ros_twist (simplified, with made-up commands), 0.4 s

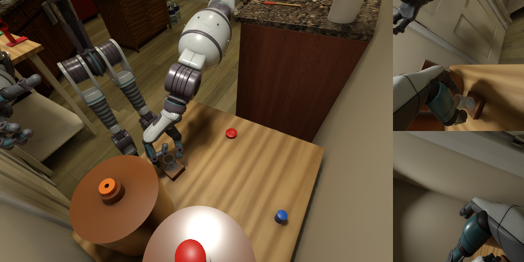R 411 -247 374, 56 80 21, 83 -54 -15, 119, tips 21 -14 152, 30 130 154, 6 130 155. L 562 -49 84, 37 -13 -92, 32 95 0, 31, tips 22 -23 153, 22 -94 155, 9 -54 93. Base. Camera 916 -162 628, -52 36 -77, 67 74 -11

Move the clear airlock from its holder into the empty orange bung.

right_twist: {linear: {x: 0.000, y: 0.000, z: 0.000}, angular: {x: 0.00, y: 0.00, z: 0.00}}
right_gripper: {position: 0.119}
right_thumb: {thumb_x: 0.000, thumb_y: 0.000, thumb_z: 0.000}
right_index: {index_x: 0.000, index_y: 0.000, index_z: 0.000}
right_middle: {middle_x: 0.000, middle_y: 0.000, middle_z: 0.000}
left_twist: {linear: {x: 0.000, y: 0.000, z: -0.030}, angular: {x: 0.00, y: 0.00, z: 0.00}}
left_gripper: {position: 0.021}
left_thumb: {thumb_x: 0.000, thumb_y: -0.013, thumb_z: 0.000}
left_index: {index_x: 0.003, index_y: 0.019, index_z: 0.000}
left_middle: {middle_x: 0.000, middle_y: 0.000, middle_z: 0.000}
cmd_vel: {linear: {x: 0.000, y: 0.000}, angular: {z: 0.000}}
